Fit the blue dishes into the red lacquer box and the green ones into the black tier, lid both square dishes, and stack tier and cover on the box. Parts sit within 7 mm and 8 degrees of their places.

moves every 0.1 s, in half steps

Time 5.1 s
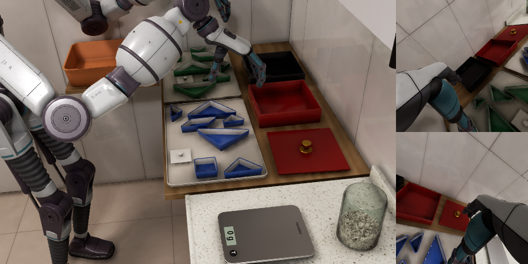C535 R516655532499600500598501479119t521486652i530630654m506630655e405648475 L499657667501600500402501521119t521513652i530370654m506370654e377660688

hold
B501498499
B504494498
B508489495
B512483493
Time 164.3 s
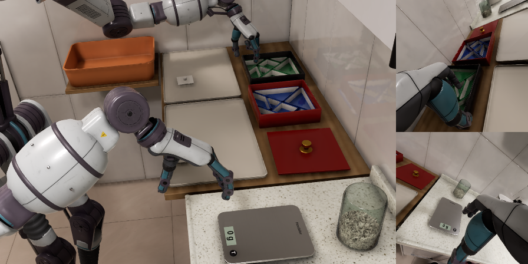C535 R485665425500600500599500490119t521486652i530630654m506630654e363654380 L533693649502600501425501567045t522487651i522397653m508446593e410645642

L381506483t502489483i502509487
L379516481498502502500t502492484i502509484
L381524481t501493489i502509488
L381528481t501493496i502509494
L381532481t500494499i501510499
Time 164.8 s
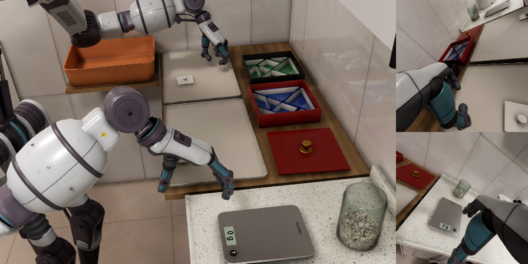C535 R485665425500600500599500490119t521486652i530630654m506630654e363654380 L501698645502600501426500567023t524473633i525412635m508446593e378653641

L381536481498502502500t500492500i501505500
L387536482i501504500e399516467
L399532482t500498500e413512467
L418526486t500499500i500502500e430508470
L446518491498502502500t500499500e454502482
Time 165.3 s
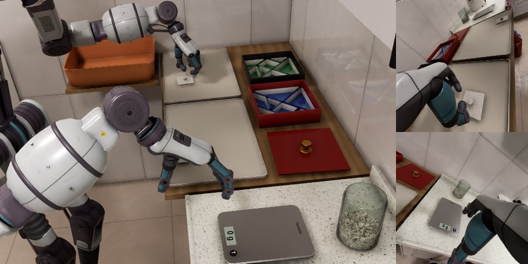C535 R485664425500600500599500490119t521486652i530630654m506630654e363654380 L475706642501600501426500568015t524467634i526418635m508446593e352656633

L469514495t500501499i500502499m500500499e478500492
L489508498498500502500t500501500i500501500m500500499e492498499
Lt500499500i499500500m501500500
Li500499500m500500501
hold
hold
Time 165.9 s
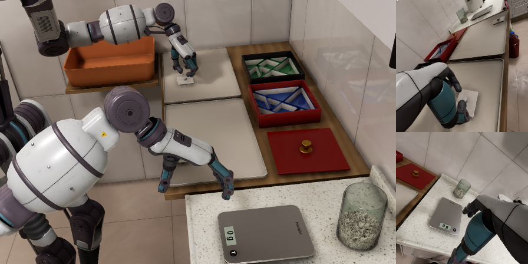C535 R485665425500600500599500490119t521486652i530630654m506630654e363654380 L473707641500600500427500568013t524466633i526418635m509446593e349656632

L498520500t500499500i500501500
L498538502t500496500i500505500
L498538502
L500524502500500498500t500496500i501505500
L500512500i501505500
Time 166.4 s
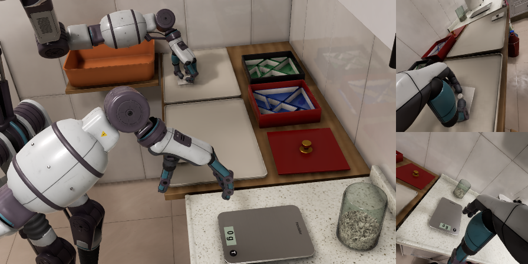C535 R485665425500600500599500490119t521486652i530630654m506630654e363654380 L473714642501600500427501568007t524462633i526423634m508446593e349658631

hold
Lt500499500i500504501
Lt500497500i499499501
hold
Lt500500499i500500501m500500499
Lt500499499i500503500m500500497
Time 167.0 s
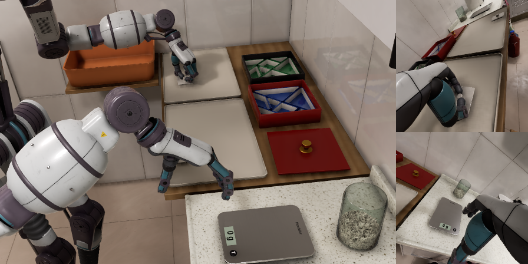C535 R485665425500600500599500490119t521486652i530630654m506630654e363654380 L472714642501600500426501568003t524459633i527426634m508446593e349658631

L500500502t501497498i501505498m500501496
L502484502i501504499m500500496
L509462503500498500500t501495499i501505499m500500496
L527436505500492500500t500497500i500503500m500500496
L550426509500488500500t500498500i500501500m500500496
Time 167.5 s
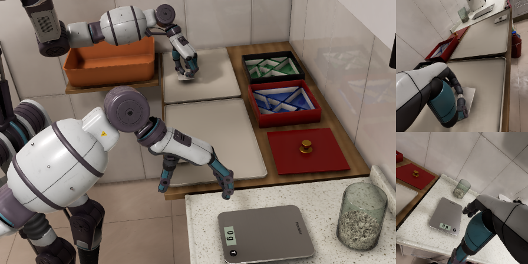C535 R485665425500600500599500490119t521486652i530630654m506630654e363654380 L474709642501600500426501567002t524459633i527429635m508446588e350656633

L582438514500482500500m500500496
L607460517500476500500i500502499m500500497e590506516
L622482521500470502500t501497498i501503498m500499497
L628494520500470500500t501496498i501504498m500499497
L628500522502470498500m500499497
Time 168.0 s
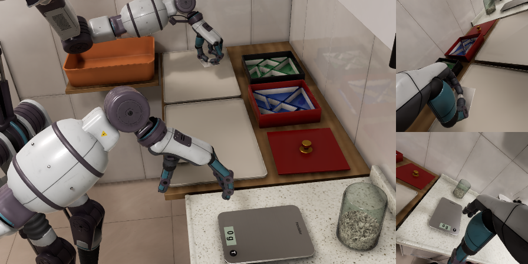C535 R485665425500600500599500490119t521486652i530630654m506630654e363654380 L499697646500600499413500550002t524459633i527428635m509445582e373657637

L628500522504468497500t500495498i500505498
L630500521504468497500m500499498
L630500521502470498500t501494498e613498484
L630500521502470498500i501505498
L628500520502470498500
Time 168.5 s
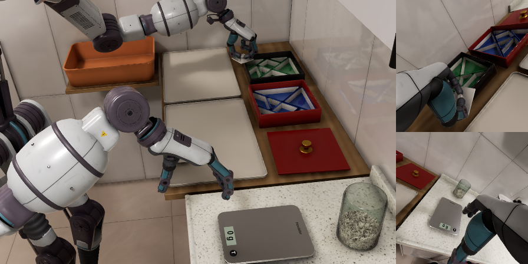C535 R485665425500600500599500490119t521486652i530630654m506630654e363654380 L533697651500600499403500525002t524459633i527429635m509444579e403655634

L617500518504472497500
L601500516504476497500
L571500512504482497500
L544500506504488497500
L519500503
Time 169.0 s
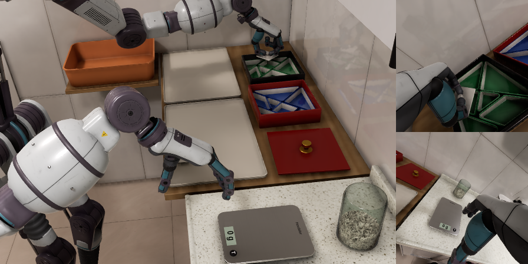C535 R485665425500600500599500490119t521486652i530630654m506630654e363654380 L559697654500600499400500503002t524459633i527429635m509444579e424650629

hold
Lt501496499
Lt500497499i500503498
L500502500t500498500i500503499m500501502
L500506498496498499500m500501503
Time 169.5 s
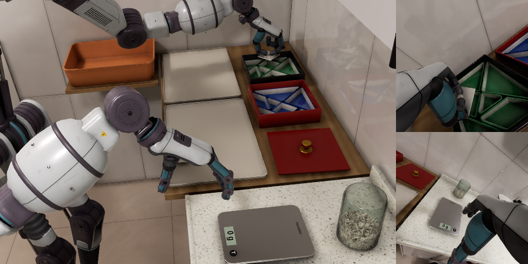C535 R485665425500600500599500490119t521486652i530630654m506630654e363654380 L560697654501600500400501503002t524459633i527429635m509444579e425650629

L500512498493496497500t500497499m500501504
L500522498
L500530500498500500500
L500530500m500500501
L500526498
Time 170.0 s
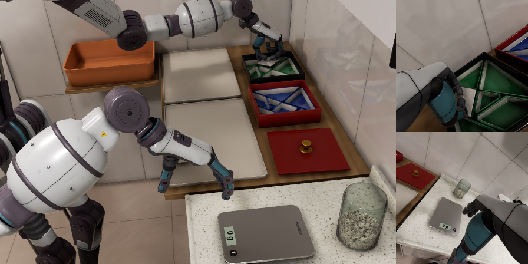C535 R485665425500600500599500490119t521486652i530630654m506630654e363654380 L560703654501600497400501501001t524459634i527429635m509445583e425652627

L500520498
L500512500
L502510502t501496499i501504499
L506510501i501504498m500500499
L508510501t501495499i501505498m500500498
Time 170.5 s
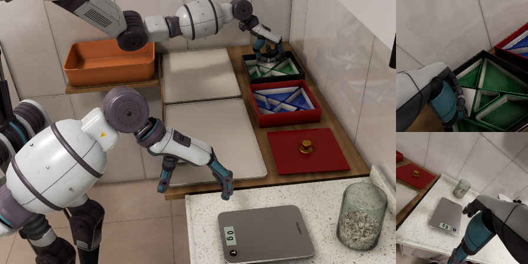C535 R485665425500600500599500490119t521486652i530630654m506630654e363654380 L560705654501600497400502501001t524459633i527429635m509445583e426652626

L508510501m500500497
L504510501t501494498m500499497
L502512500i501506497
Lm500499498
hold
hold
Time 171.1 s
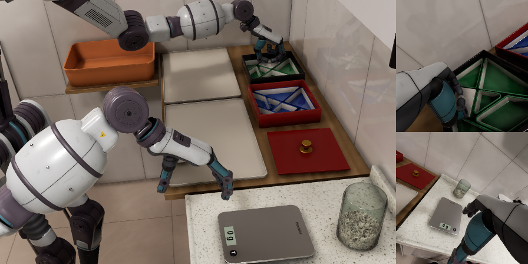C535 R485665425500600500599500490119t521486652i530630654m506630654e363654380 L561705654502600497400502501002t524459633i527430635m509444579e427651626

L500506498
L499502494
L499504494
hold
L498506500
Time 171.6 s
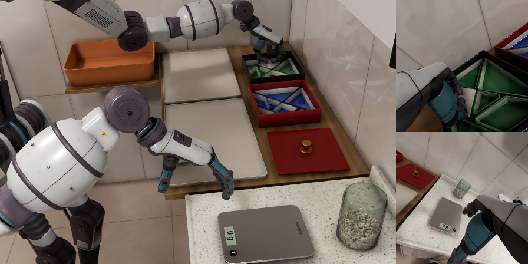C535 R485665425500600500599500490119t521486652i530630654m506630654e363654380 L561705654501600497400501501002t524459633i527430635m509444579e426652626

L499506504
L499506506
L499508508
L499510504
L500512500
hold
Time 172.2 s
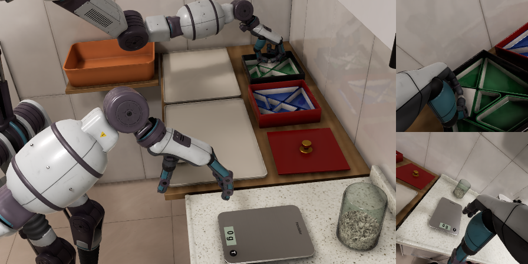C535 R485665425500600500599500490119t521486652i530630654m506630654e363654380 L561705654502600497400502501002t524459633i527429635m509444579e426651626

hold
L496508503
L494506503
L499506504
L504506501
L506506497
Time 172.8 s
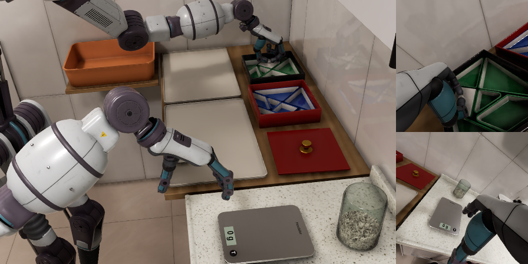C535 R485665425500600500599500490119t521486652i530630654m506630654e363654380 L561705654501600497400501501002t525459633i527429635m509444579e426651626

L503506491
L499506492
L493508495
L494510501
L498512502
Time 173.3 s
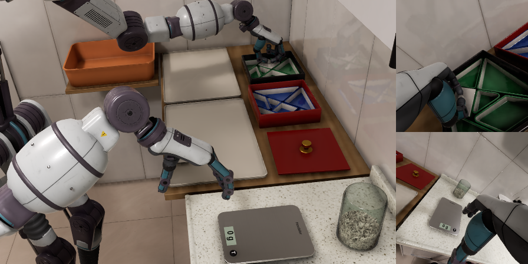C535 R485665425500600500599500490119t521486652i530630654m506630654e363654380 L560705654502600497400502501002t524459633i527429635m509444579e425652626

L501512504
hold
hold
Lt500496499i500505498
Lt500498500i500502500
Lt500501500i500499500
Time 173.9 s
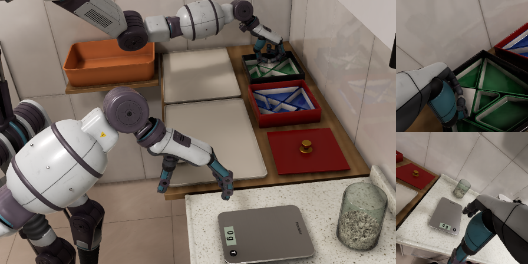C535 R485665425500600500599500490119t521486652i530630654m506630654e363654380 L561705654502600497400502501002t524459633i527429635m509444579e426652626

hold
Lt500502500i500499500
Li500499500
Lt500503500i500497500
Lt500507502i499490500m500501504
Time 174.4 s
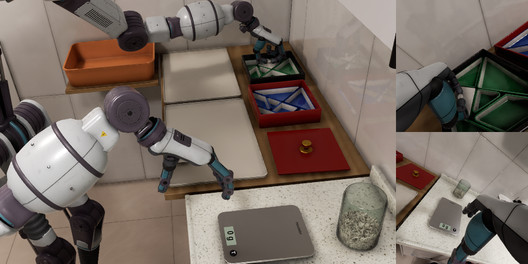C535 R485665425500600500599500490119t521486652i530630654m506630654e363654380 L561706654501600497400501501005t524461633i527428634m509444579e426652626

Lt500508502i499488501m500502509
Lt500508501i498489501m500502509
L500502500m500501509
L500490500t500501500i499499500m500500507
L500476500t500496499i500504500m500500503
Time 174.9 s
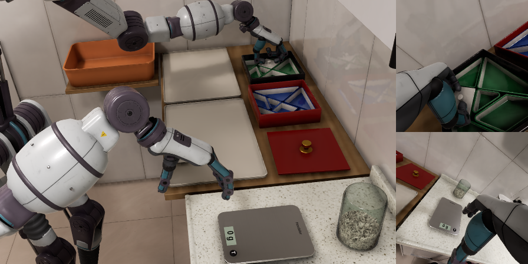C535 R485665425500600500599500490119t521486652i530630654m506630654e363654380 L561706654501600497400501501018t524470633i525415635m509446591e426652626

L500464500t500493499i501507499m500500497
L497466496500498500500t500493498
L489480484t500500501i500500501m500500502
L478494467500496500500t500503501i500499501e474524488
L463502442500492500500t500502501i500497501
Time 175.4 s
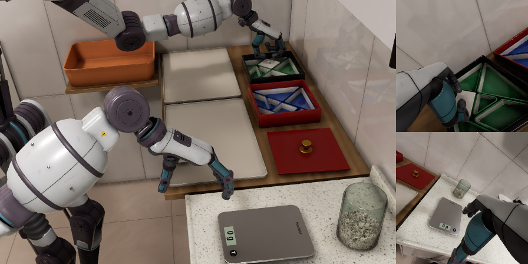C535 R485665425500600500599500490119t521486652i530630654m506630654e363654380 L558699651502600497400502499011t524465633i526420635m509446592e422653627

L451502417500490500500i500499500m500499501
L440502401500488502500
L434502392500486502500
L433502390500486502500
L433502388500488502500e435552443
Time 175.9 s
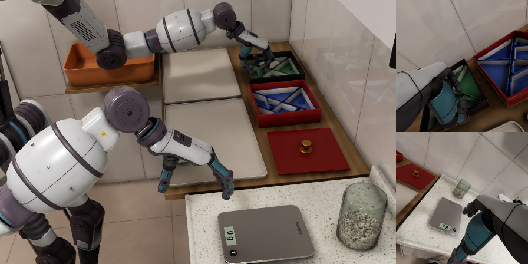C535 R485665425500600500599500490119t521486652i530630654m506630654e363654380 L542699626502600498401502488012t524465633i526419635m509445593e403667617

L433502390498488502500e440548436
L431504388498486502500
L433500390500486502500
L433502390500486502500
L433502390500488502500
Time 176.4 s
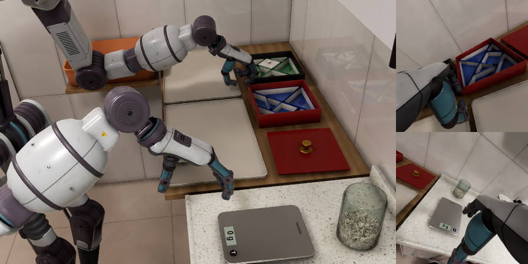C535 R485665425500600500599500490119t521486652i530630654m506630654e363654380 L524699598503600498403502475012t524465633i526419635m509445593e387678600

L433502388500488502500
L433502388500486502500e453520439
L433502388500486502500e456510467
L433502390500486502500e463500498
L433502390501488504500e469500499
